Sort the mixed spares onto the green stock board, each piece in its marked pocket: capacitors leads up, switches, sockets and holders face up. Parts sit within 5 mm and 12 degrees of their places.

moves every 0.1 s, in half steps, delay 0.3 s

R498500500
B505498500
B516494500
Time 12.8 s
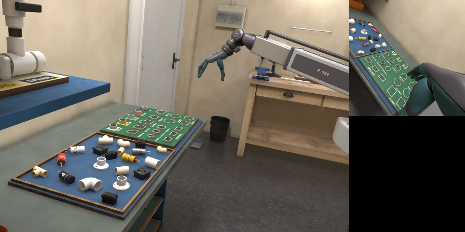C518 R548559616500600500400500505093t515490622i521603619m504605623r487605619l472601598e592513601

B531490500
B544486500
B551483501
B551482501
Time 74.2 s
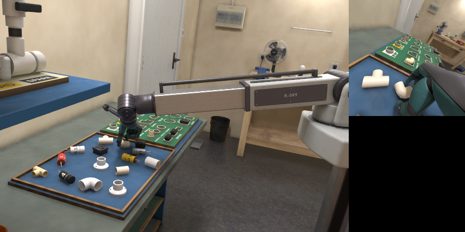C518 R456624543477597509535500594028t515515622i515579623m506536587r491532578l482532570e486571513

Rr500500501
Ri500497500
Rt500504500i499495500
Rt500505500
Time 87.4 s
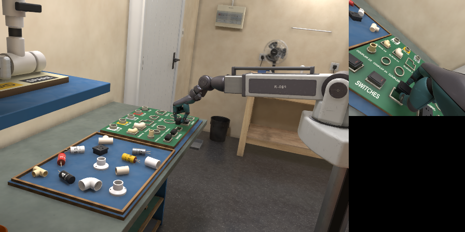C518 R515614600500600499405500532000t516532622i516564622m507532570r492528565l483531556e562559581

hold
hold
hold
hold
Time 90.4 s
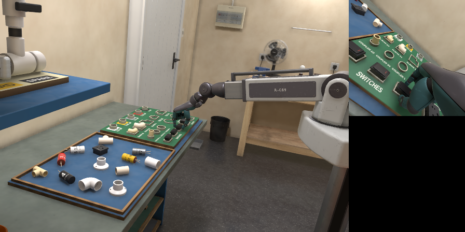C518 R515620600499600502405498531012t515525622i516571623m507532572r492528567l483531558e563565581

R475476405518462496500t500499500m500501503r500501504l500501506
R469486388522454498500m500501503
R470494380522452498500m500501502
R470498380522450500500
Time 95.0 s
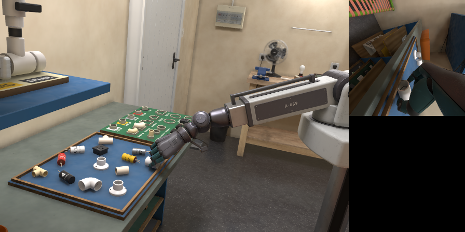C518 R492626504443576531452500412020t515520622i516573623m506536587r492531578l482532570e554576516

Rt500504500i500498500
Rt501500500i500497500
Rt501503499r500500499
Rt501508498i501493499m500499497r500499497l501500498
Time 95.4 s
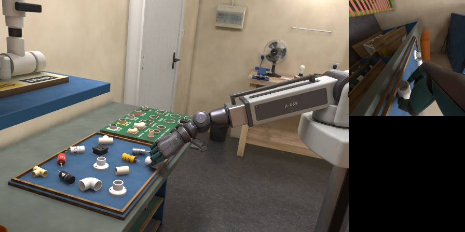C518 R492626504443576531452500412016t515522622i515571623m506536587r492531578l482532570e554576516

Rt501513497i502490498m500498496r500499496l502499496
R498494502m500498496r500499496
R498480502i501489498m500498496r500499496l502499496
R499458506497502496500m500498496r500499496l501499496
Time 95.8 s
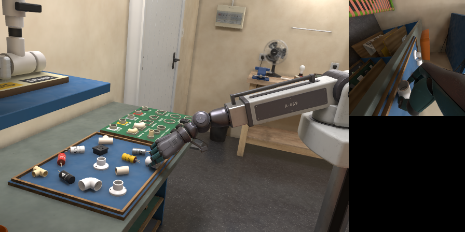C518 R492626504443576531452500412014t515524622i515570623m507536585r492531577l482532569e554576516

R499438515495504493500m500499496r500499496l501499496
R497426537491510485500t500512497m500499496r500499496l501499496
R495424566482516473500m500499496r500499496
R494438591474522462500m500499496r500499496l500500498
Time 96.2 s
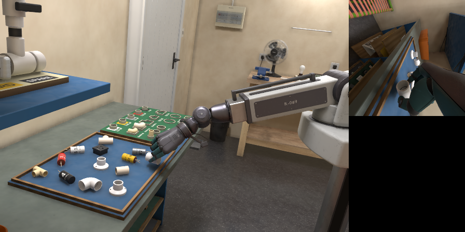C518 R492621505444577531452500412012t515524622i515570622m507533581r492529573l484531564e554572516

R495460605469526459500m500499496r500499496l500501498
R494480611467528458500m500499496r500500496
R494492611465528458500
R494498613464528460500m500500497r500500497l500501499
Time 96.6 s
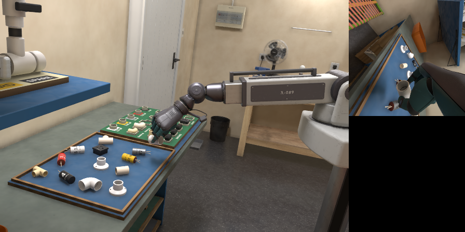C518 R492606519465591524441499419011t515525622i515570623m507532575r492528569l484530559e549557527

R496500611462528463500
R495500609460526465500
R497502607461526469500
R498502604462526471500m500501499r500501498
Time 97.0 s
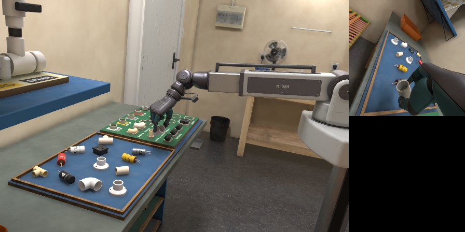C518 R492604541496600504426499433011t515525622i515570623m507532572r492528566l483531557e537552551

R498504602460526473500
R498504604456524476500
R500504604457524478500
R501508606455524478500
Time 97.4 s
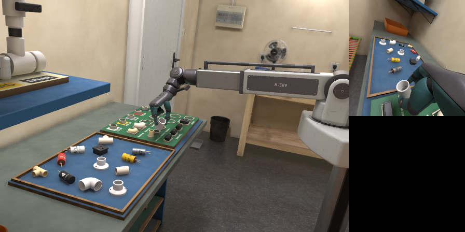C518 R493604562516595474414500448011t515525622i515570623m507532570r492528565l483531557e529554578

R502514604453526481500
R502522600456524484500
R504530589461522487500
R503536565470516492500
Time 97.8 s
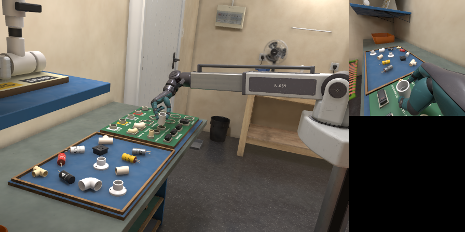C518 R493605583522578442407500464011t514525622i515570623m507533570r492529564l483531557e527563607

R501538536483510495500
R499532516493504497500
R499516504498502498500
hold
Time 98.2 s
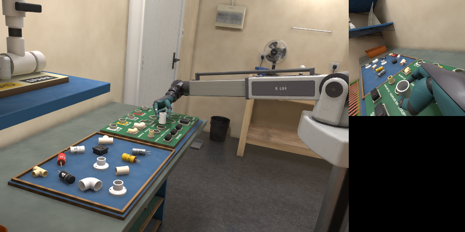C518 R494611598518559421403500478011t514525622i515570623m507533570r492529564l483531557e529577629

hold
hold
hold
hold
